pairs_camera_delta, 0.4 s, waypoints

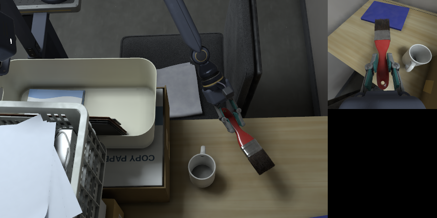R 203 43 1434, 46 85 25, -85 51 -16, 24. Camera 2239, -8 -41 -91

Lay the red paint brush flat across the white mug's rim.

position x=-35 y=+13 z=-11 rotation rx=+0.9 ry=+6.9 rz=+15.3 grip=-23
